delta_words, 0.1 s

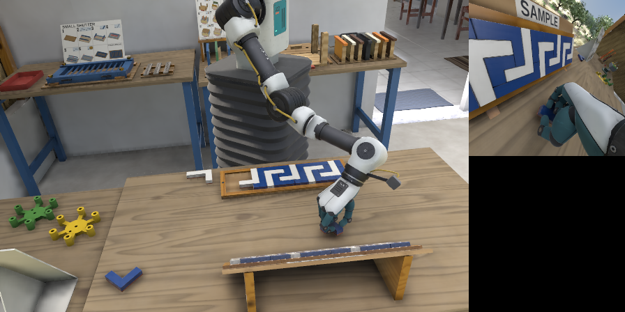R 216 694 732, 0 100 0, -88 0 -47, 8, tips 18 30 107, 19 62 108, 6 43 69, -10 41 61, -21 40 55. Base. Camera 1536, -4 52 85, 100 8 0

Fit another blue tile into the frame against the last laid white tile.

R left 1 up 18 close 8t501512494i502488494m500500497r500500497l500499499
